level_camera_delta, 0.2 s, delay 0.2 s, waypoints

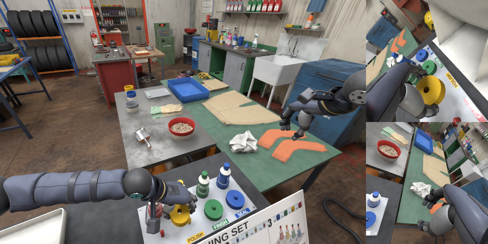R 343 318 399, 0 100 1, -4 -1 100, 32, tips 15 23 124, 24 71 126, 6 71 125, -10 41 66, -22 40 59. L -12 553 263, -1 100 0, -94 -1 -33, 62, tips 15 -9 124, 24 -86 125, 6 -86 125, -10 -41 63, -22 -39 56. Base. Head 0 35. Camera 1539, 0 57 82, 100 0 0

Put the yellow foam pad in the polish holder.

R500501500500499500499t500501500i500500500m500500500l500500500 L537537520500494500497t500499500i500501500m500501500r500501501l501500501 B500500500 E501500
